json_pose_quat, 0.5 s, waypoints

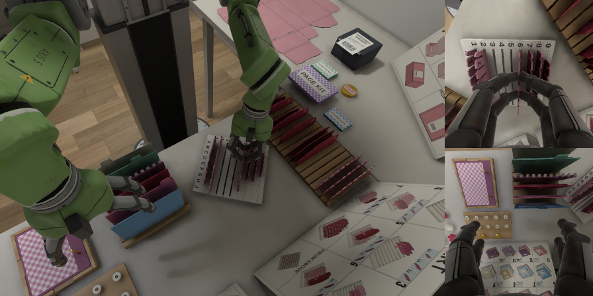R 453 -323 230, 0 0 -100, 0 100 0, 126, tips 18 -74 147, 18 74 147, -18 74 147, -18 -74 147. L 407 19 67, 6 -10 -99, 72 70 -2, 0, tips 19 5 145, 18 -6 145, -18 -6 146, -18 6 145. Base. Camera 643 -239 654, -41 31 -86, 56 83 4
{"right": {"position": [0.453, -0.323, 0.230], "rotation": [0.001, 0.000, -1.000, 0.000], "gripper": 0.126, "thumb": [0.018, -0.074, 0.147], "index": [0.018, 0.074, 0.147], "middle": [-0.018, 0.074, 0.147], "ring": [-0.018, -0.074, 0.147]}, "left": {"position": [0.407, 0.019, 0.067], "rotation": [0.047, 0.389, 0.920, -0.032], "gripper": 0.000, "thumb": [0.019, 0.005, 0.145], "index": [0.018, -0.006, 0.145], "middle": [-0.018, -0.006, 0.146], "ring": [-0.018, 0.006, 0.145]}, "base": [0.000, 0.000, 0.000]}

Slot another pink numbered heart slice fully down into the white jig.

{"left": {"position": [0.406, 0.020, 0.069], "thumb": [0.019, 0.006, 0.145], "index": [0.018, -0.007, 0.146], "middle": [-0.018, -0.008, 0.146], "ring": [-0.018, 0.007, 0.146]}}
